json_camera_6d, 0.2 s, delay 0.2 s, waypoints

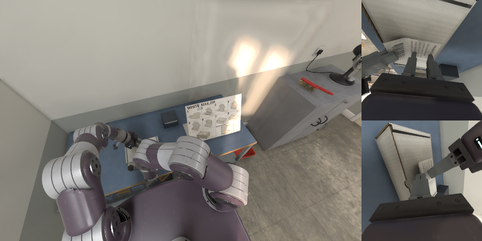R -242 213 884, -42 -23 88, -17 -93 -33, 0. L -266 157 924, 46 41 79, -30 -77 57, 28. Base. Head -18 53. Camera 936, 0 -60 -80
{"right": {"position": [-0.242, 0.213, 0.884], "rotation": [-0.892, 0.283, -0.353, -0.165, -0.930, -0.329], "gripper": 0.000}, "left": {"position": [-0.266, 0.157, 0.924], "rotation": [-0.837, 0.499, 0.226, -0.304, -0.766, 0.566], "gripper": 0.028}, "base": [0.000, 0.000, 0.000], "head": [-0.312, 0.926]}

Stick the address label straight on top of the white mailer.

{"right": {"position": [-0.241, 0.213, 0.884], "rotation": [-0.890, 0.290, -0.352, -0.167, -0.925, -0.341], "gripper": 0.000}, "left": {"position": [-0.266, 0.163, 0.932], "rotation": [-0.837, 0.498, 0.226, -0.305, -0.767, 0.565], "gripper": 0.028}, "base": [0.000, 0.000, -0.001], "head": [-0.309, 0.927]}
